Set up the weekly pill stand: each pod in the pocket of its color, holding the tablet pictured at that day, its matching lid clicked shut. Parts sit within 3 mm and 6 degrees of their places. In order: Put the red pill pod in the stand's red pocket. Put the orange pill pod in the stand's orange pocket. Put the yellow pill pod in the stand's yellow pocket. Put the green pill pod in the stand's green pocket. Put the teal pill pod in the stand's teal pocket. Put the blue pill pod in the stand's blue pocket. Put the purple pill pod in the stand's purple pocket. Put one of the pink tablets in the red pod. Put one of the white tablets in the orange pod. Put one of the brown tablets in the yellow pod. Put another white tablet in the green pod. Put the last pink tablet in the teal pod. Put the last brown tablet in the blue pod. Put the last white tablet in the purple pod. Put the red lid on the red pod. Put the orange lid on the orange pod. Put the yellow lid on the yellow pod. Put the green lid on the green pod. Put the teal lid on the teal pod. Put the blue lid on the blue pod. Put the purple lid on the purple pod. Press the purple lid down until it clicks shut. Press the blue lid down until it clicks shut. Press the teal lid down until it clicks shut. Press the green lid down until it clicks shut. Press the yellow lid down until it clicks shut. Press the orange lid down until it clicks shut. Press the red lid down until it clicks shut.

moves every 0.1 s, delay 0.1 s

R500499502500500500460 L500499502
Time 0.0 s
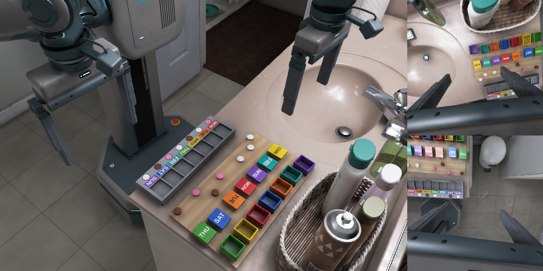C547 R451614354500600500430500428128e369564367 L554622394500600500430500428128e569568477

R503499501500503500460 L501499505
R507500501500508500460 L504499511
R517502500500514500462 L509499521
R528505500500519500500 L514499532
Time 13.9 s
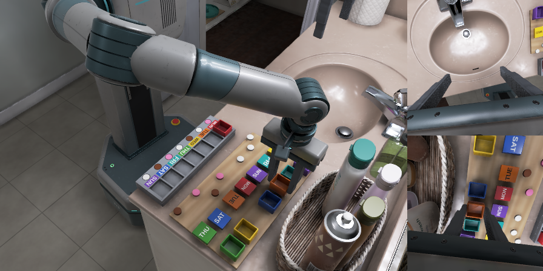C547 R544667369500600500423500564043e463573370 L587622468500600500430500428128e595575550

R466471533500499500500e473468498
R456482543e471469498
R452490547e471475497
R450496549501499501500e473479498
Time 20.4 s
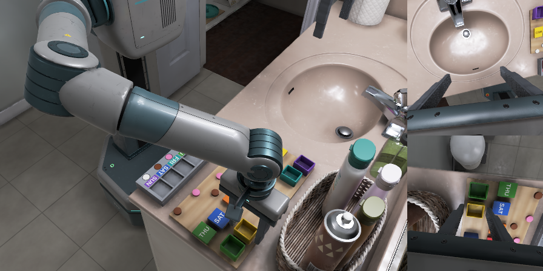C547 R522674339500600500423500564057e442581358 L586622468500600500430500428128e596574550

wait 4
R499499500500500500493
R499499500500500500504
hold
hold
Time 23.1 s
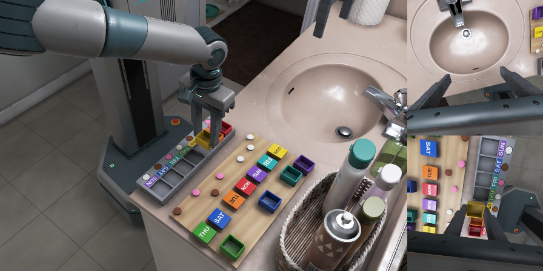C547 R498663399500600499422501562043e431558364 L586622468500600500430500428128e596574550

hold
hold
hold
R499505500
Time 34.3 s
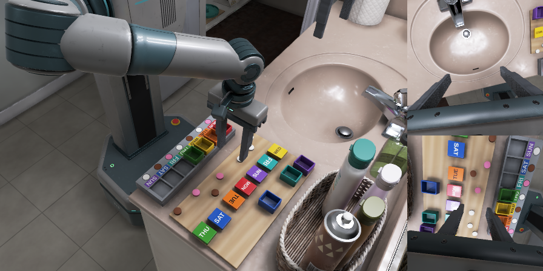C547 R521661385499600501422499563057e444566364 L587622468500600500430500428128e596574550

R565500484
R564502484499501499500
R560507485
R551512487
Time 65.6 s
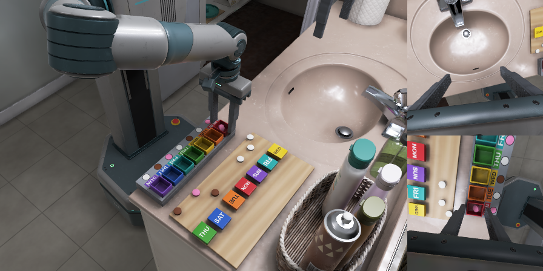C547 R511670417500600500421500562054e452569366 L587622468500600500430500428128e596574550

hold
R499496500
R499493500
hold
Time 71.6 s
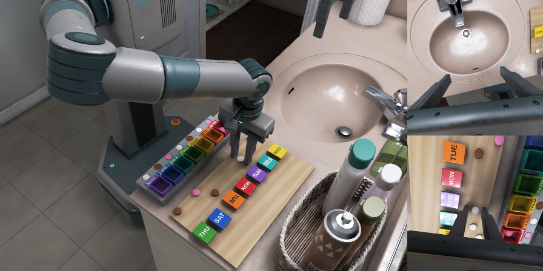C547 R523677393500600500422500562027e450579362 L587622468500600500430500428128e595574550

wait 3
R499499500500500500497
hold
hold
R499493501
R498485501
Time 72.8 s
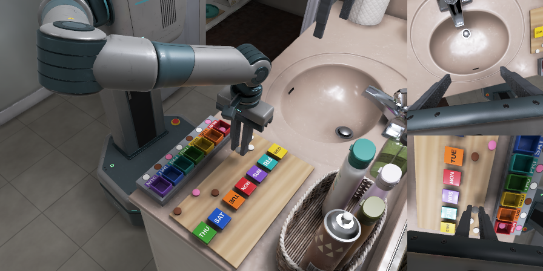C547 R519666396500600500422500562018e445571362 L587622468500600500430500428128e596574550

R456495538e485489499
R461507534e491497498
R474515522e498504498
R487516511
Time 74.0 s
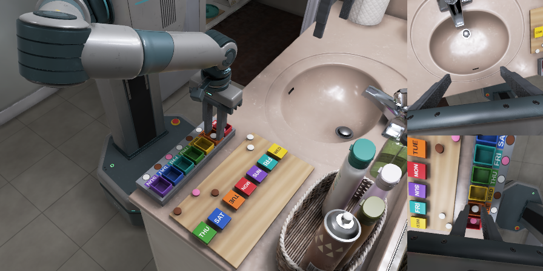C547 R505670409500600500421500562054e442570362 L587622468500600500430500428128e596574550

hold
hold
R499496501
R499493501
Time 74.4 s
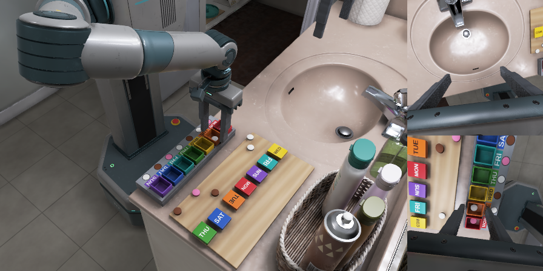C547 R505669409500600500421500562054e442570362 L587622468500600500430500428128e596574550

hold
R499496500
hold
hold
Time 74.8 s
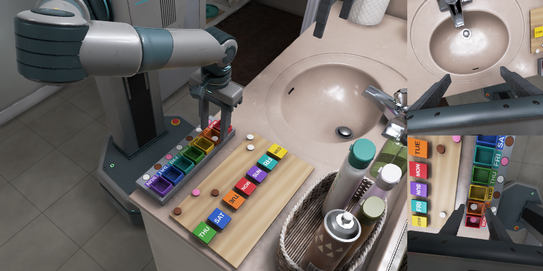C547 R505668409500600500421500562054e441569362 L587622468500600500430500428128e596574550

hold
R499499500500500500460
R499499500500500500460
R499499500500500499460
R499499501500500499479
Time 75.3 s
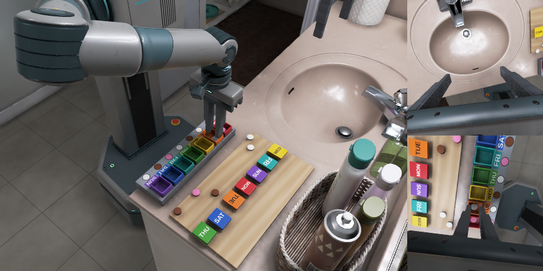C547 R505668408500600500421500562012e441569362 L587622468500600500430500428128e596574550

hold
hold
R499503500
R500509499
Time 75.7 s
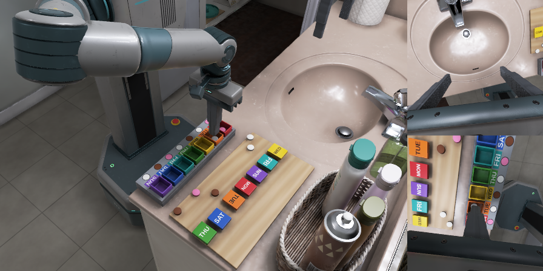C547 R505668409500600500421500562000e441569362 L587622468500600500430500428128e596574550

R500513499
R500514499
R500511500
R499508500
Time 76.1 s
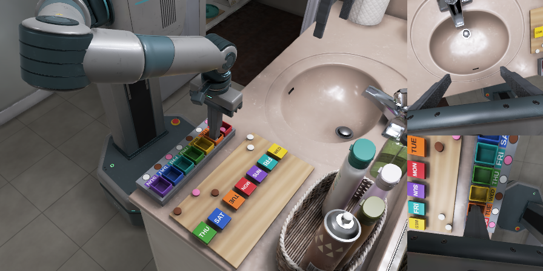C547 R505673408500600500421500561000e442572361 L587622468500600500430500428128e596574550

hold
R496502501
R495502501
R494502501
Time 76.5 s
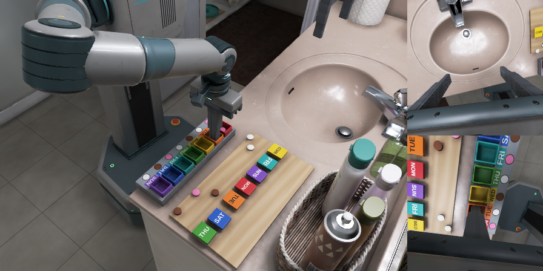C547 R505673408501600500421501561000e442573361 L587622468500600500430500428128e596574550

R495498501
R496492501
R497486501
R498483501
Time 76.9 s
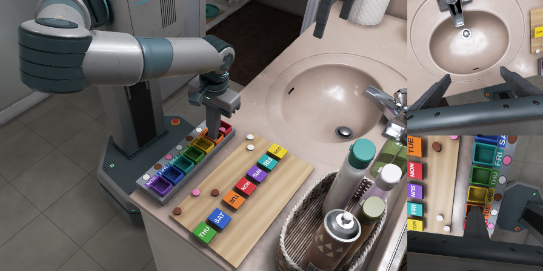C547 R504671409500600500421500562000e441571361 L587622468500600500430500428128e596575550

R499486501500500500540
R499492501500500500540
R500497500500500500540
R499499500500500500514
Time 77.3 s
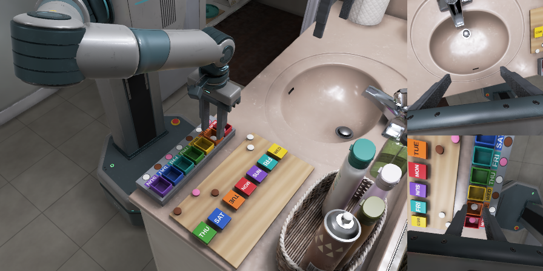C547 R504668409500600500421500562052e440570361 L586622468500600500430500428128e595574550

hold
hold
R499499500
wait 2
R499493500e501494503
R499488497
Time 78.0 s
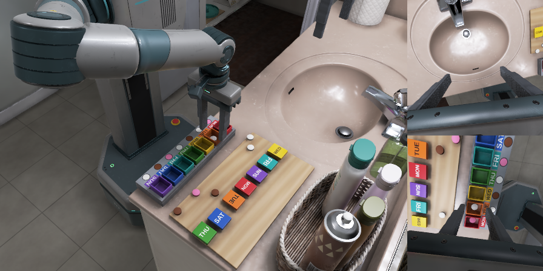C547 R504668409500600500421500562054e440569361 L587622468500600500430500428128e595574550

R499486483
R499489466
R500494448
R500497438500501500472
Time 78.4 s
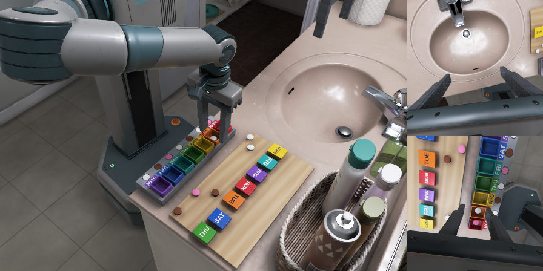C547 R504663396500600500421500562052e433569360 L586622468500600500430500428128e596574550

R500500433e476513491
R500502433e480513492
R500508438e487515493
R500513448e493516494
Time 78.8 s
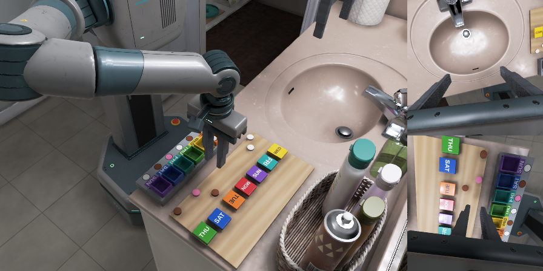C547 R505664375500600501422500562026e425574356 L586622468500600500430500428128e596574550

R500517466
R500516483
R500511495
hold
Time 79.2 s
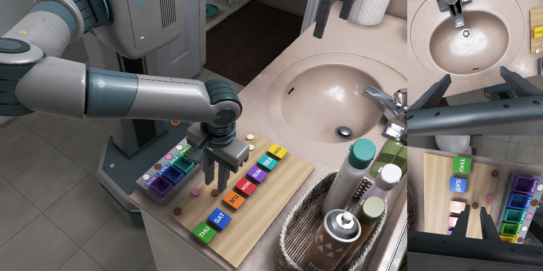C547 R505670366500600500422500562026e424578355 L586622468500600500430500428128e596574550

hold
hold
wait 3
R500499502
hold
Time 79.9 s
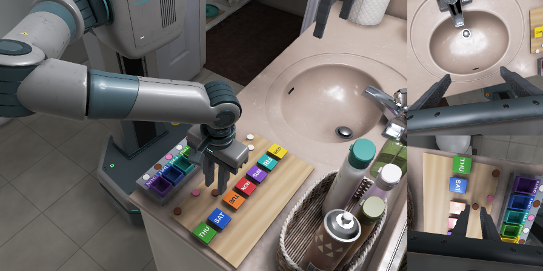C547 R505671366500600500422500562026e424578355 L586622468500600500430500428128e596574550

hold
R499499500
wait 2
R499505500
R498511500
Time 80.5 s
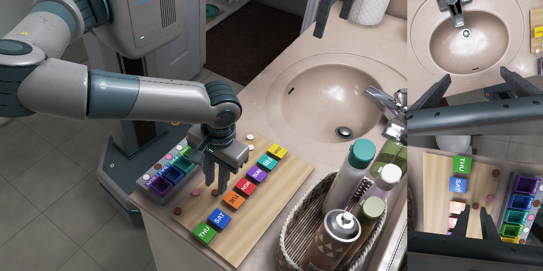C547 R505671366500600500422500562026e424578355 L586622468500600500430500428128e596574550

R498516500
R498515501
R499511501
R499506501
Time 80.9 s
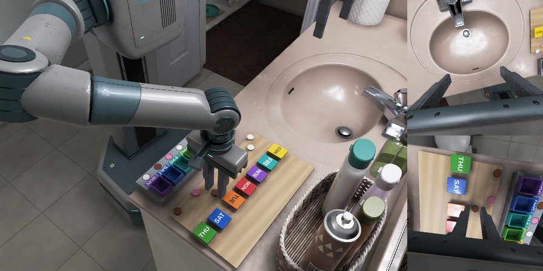C547 R505676366500600500422500562026e425581354 L586622468500600500430500428128e596574550

hold
hold
hold
R500499500500500500489
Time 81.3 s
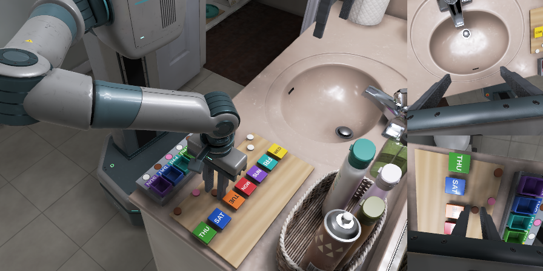C547 R505677366500600500422500562026e425581354 L586622468500600500430500428128e596574550

hold
hold
R499499501
R499499501500500500497
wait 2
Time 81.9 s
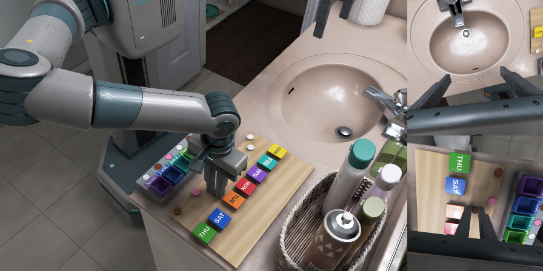C547 R505677366500600500422500562018e425582354 L586622468500600500430500428128e596574550

R499493501
R499486502
R498474507
R496466515e497480505
R493467533e499477506
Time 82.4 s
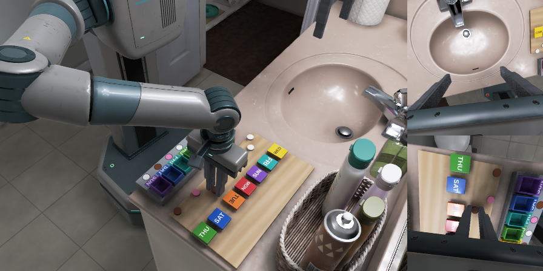C547 R505672367500600500422500562018e424578355 L586622468500600500430500428128e596574550

R489475549e502478507
R487487562
R486496565
R488504559
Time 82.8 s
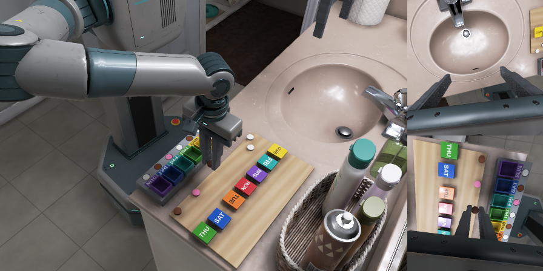C547 R501664384500600499422501562018e425571357 L586622468500600500430500428128e596575550

R490511549
R493515531
R496515515
R498511504
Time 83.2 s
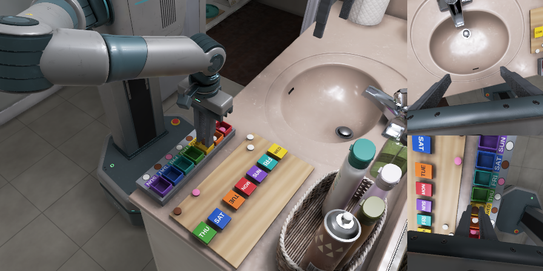C547 R498667400500600499422500562018e430571358 L587622468500600500430500428128e596574550

Re503501500
R499501500500499500500
hold
hold
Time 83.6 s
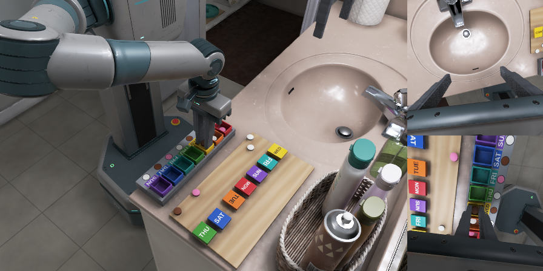C547 R498670400500600500421500562018e431571358 L586622468500600500430500428128e596574550

R499499500500500500536
hold
hold
hold
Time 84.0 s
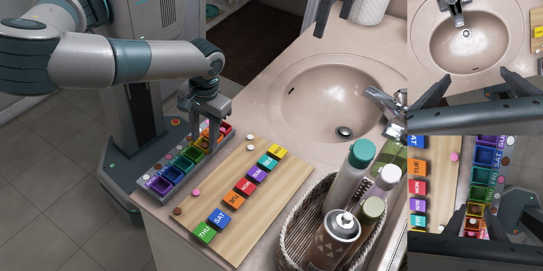C547 R498670400500600500421500562054e431571358 L586622468500600500430500428128e596574550

hold
R499496501
R499493501
R499493500
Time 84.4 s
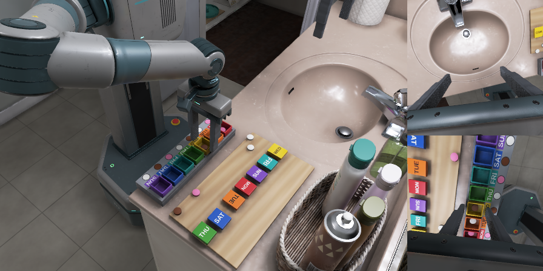C547 R498669400500600500421500562054e431571358 L586622468500600500430500428128e596574550

hold
hold
hold
R500492501
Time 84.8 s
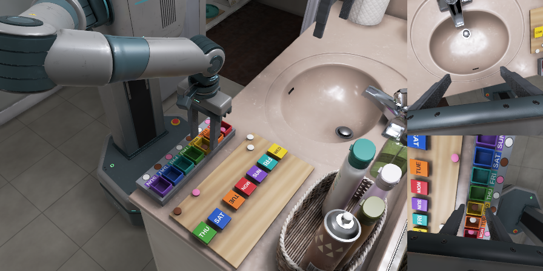C547 R498668400500600500421500562054e430570358 L586622468500600500430500428128e596574550

R503486501
R519485502
R538490504
R555496505
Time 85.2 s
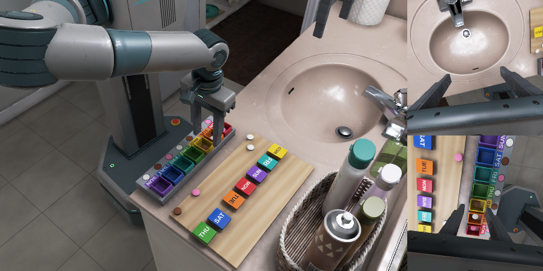C547 R504664401500600500421500562054e435568360 L586622468500600500430500428128e596574550

R563500505500501500478e556504517
R562507505e555508518
R554512505
R536517503
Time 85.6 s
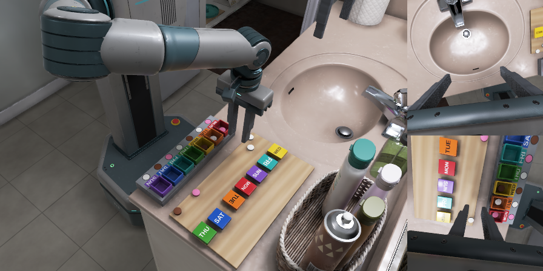C547 R526666402499600500422499562032e454571366 L587622468500600500430500428128e596574550

R518518501
R505513500
hold
hold
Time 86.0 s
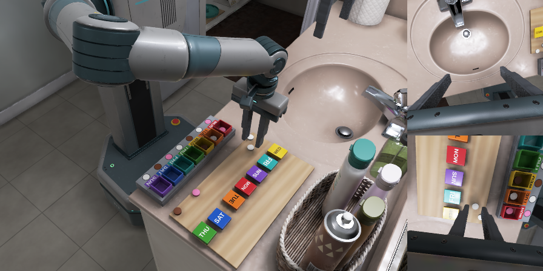C547 R530671403499600500422500562032e459574367 L587622468500600500430500428128e596574550

hold
hold
hold
R498499499
hold
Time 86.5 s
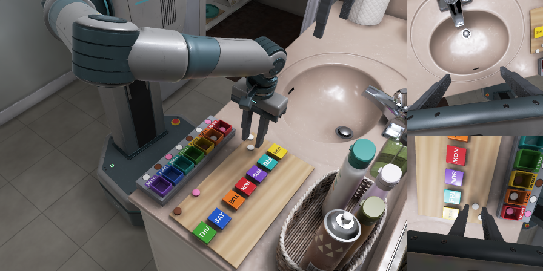C547 R530671403500600500422500562032e459574367 L587622468500600500430500428128e595574550

hold
hold
R498505500
R498512501
R498516501
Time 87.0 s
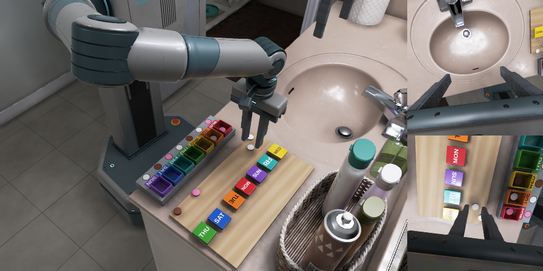C547 R530672403500600500422500562032e459575367 L587622468500600500430500428128e596574550

R499515500
R499511500
R499506500
hold
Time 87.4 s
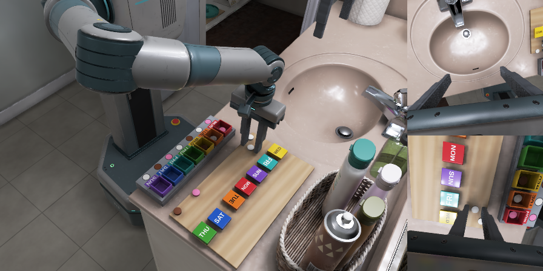C547 R530677403500600500422500562032e460578367 L587622468500600500430500428128e596574550

hold
R499499500500500500483
hold
hold
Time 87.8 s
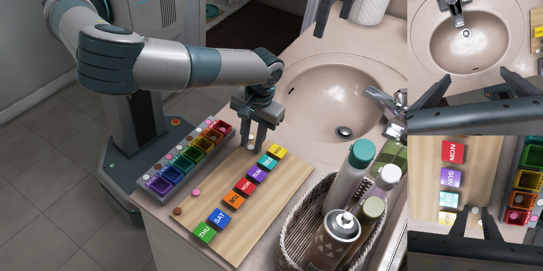C547 R530677403500600500422500562018e460578367 L587622468500600500430500428128e596574550

hold
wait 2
R498492500
R497484500
R488471497
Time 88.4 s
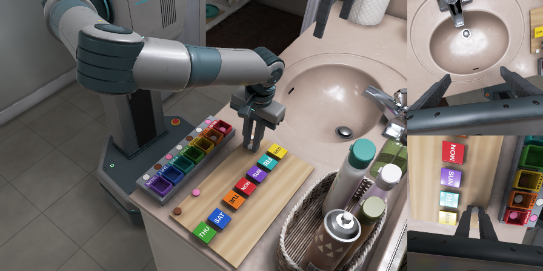C547 R530675403500600500422500562018e459577367 L587622468500600500430500428128e596574550

R475464494e473478494
R458468490500499500500e458479488
R444478486e447485484
R435490484e441494482
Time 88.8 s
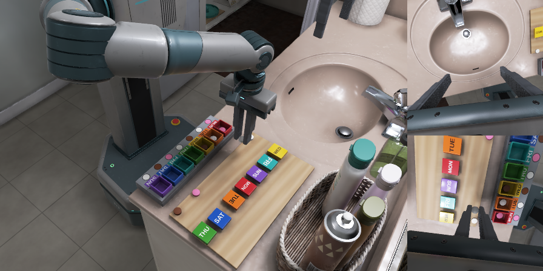C547 R518664399500600499421501562018e446570363 L587622468500600500430500428128e596574550

R434497483e437499482
R436504484e439505484
R443509486500499501500e446509487
R461514490e466512491
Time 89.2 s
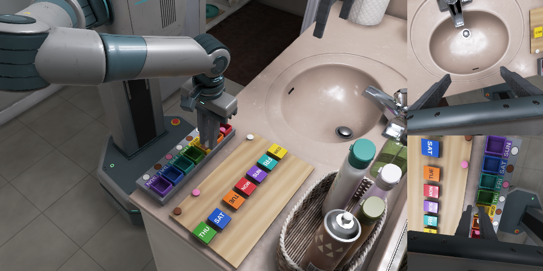C547 R496665393501600500421501561018e423570357 L586622468500600500430500428128e596574550

R481516495e488511495
R495512499
R499506501500500500500
hold
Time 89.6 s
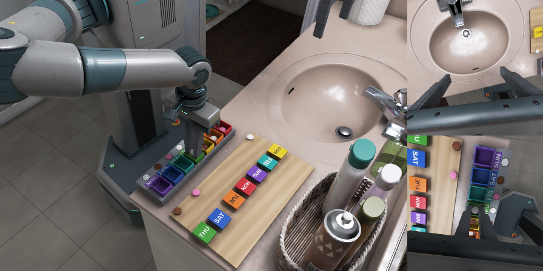C547 R491670392500600500421500561018e420573356 L587622468500600500430500428128e596574550

hold
hold
R500499500500500500536
R500500500
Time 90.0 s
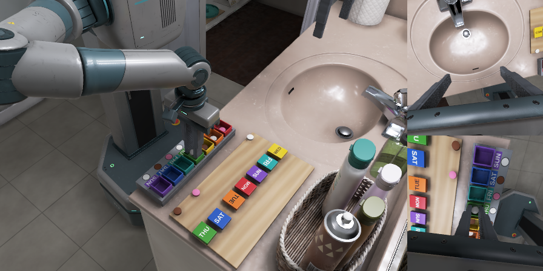C547 R491670392500600500421500561033e420573356 L586622468500600500430500428128e596574550

hold
hold
R499498501
R499495501
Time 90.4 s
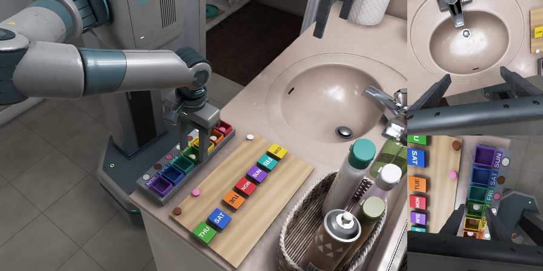C547 R491670392500600500421500561054e420573356 L586622468500600500430500428128e596574550

R499493501
R499494500
hold
hold
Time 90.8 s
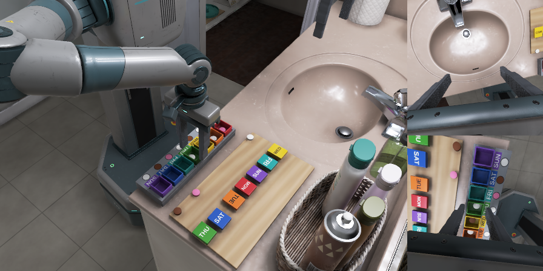C547 R491668392500600500421500561054e419572356 L586622468500600500430500428128e596574550

hold
R499499501500500500460
R499499501500500500460
R499499501500500500460
R499499501500500500486
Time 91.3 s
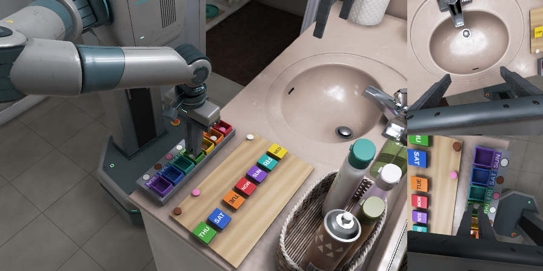C547 R491668392500600500421500561000e419572356 L586622468500600500430500428128e596574550

R499500500
R499505501
R498511501
R497514501
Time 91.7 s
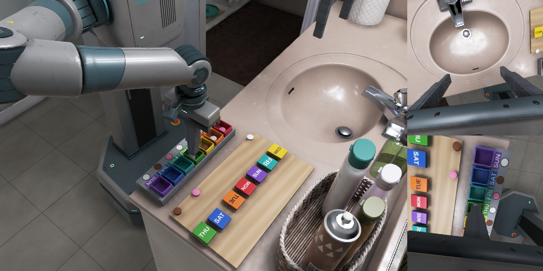C547 R491670392500600500421500561000e420573356 L586622468500600500430500428128e596574550

R498513500
R498509500
R499506500
R501502501
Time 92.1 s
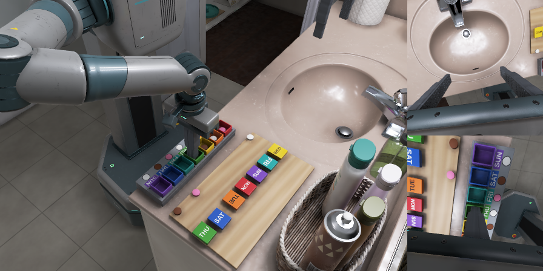C547 R490673392500600500421500561000e420576355 L586622468500600500430500428128e596574550

R503502502
R504502502
R504501502
R503495501
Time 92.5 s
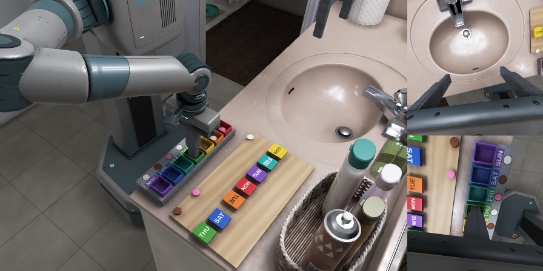C547 R491673392500600500421500561000e421576355 L586622468500600500430500428128e596574550

R501488501e499492502
R500483501e498489503
R499484501500500500540
R499489501500500500540
